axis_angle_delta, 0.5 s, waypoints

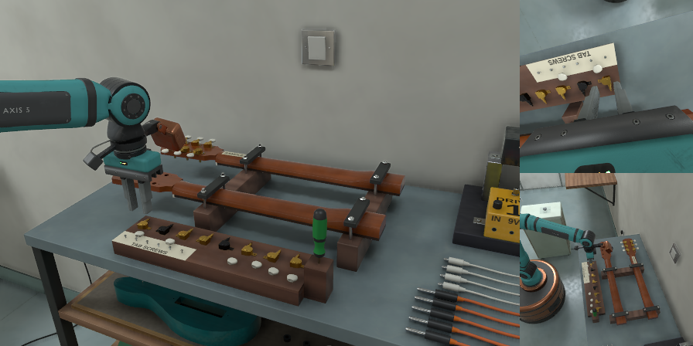R 622 -255 86, 0 0 -100, 5 100 0, 27. Base. Camera -72 -845 555, 83 37 -42, 39 -92 -4

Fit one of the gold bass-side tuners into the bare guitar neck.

position: -0.1 0.1 -1.6; rotation: -0.17 -0.26 0.95 0.5
base: 0.0 0.0 0.0
